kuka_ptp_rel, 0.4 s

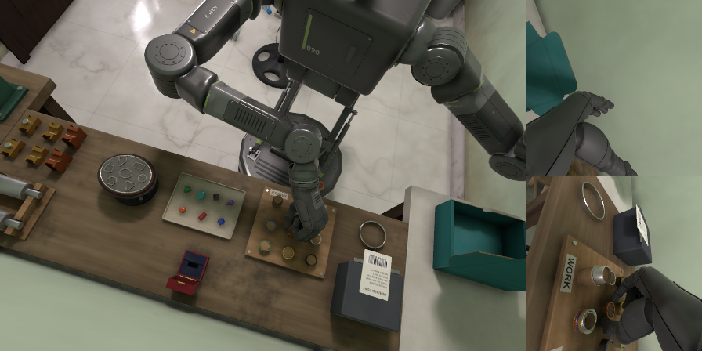R joints 95 8 -93 100 -137 63 -156, 502 134 27, 48 -14 -86, 32 95 3, 15, tips 15 25 124, 15 68 126, 6 43 74, -10 40 66, -22 39 59. L joints 18 65 62 143 73 -90 141, 358 385 378, 85 -51 10, -51 -77 38, 96, tips 15 12 123, 21 -106 124, 4 -106 125, -13 -107 122, -28 -104 102. Torso joints 188. Camera 686 82 685, -38 -11 -92, -48 87 9

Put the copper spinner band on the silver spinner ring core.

R: GRIP(0.0)
R: SET_thumb({thumb_x -0.1, thumb_y 2.5, thumb_z -0.9})
R: SET_index({index_x 0.1, index_y -4.3, index_z -1.0})
R: SET_middle({middle_x 0.1, middle_y 0.0, middle_z -2.1})
R: SET_ring({ring_x 0.1, ring_y 0.0, ring_z -2.6})
R: SET_little({little_x -0.2, little_y 0.0, little_z -1.6})
